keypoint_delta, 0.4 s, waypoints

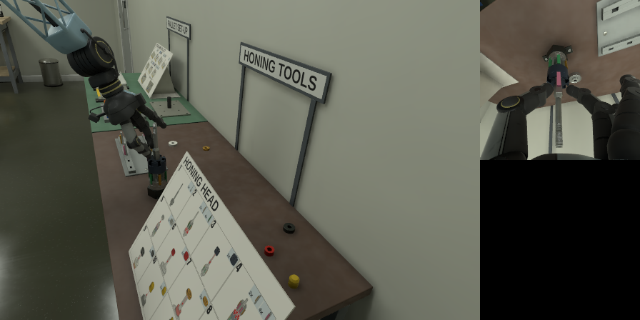R -243 410 791, 43 90 7, -4 -5 100, 24, tips 0 -25 176, 30 112 167, 0 22 178, -30 115 165. Camera 580, 4 48 88, 100 -9 0

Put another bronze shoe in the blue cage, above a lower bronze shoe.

R486478517501500507498501498t500501500i500512490m500500500r500509493
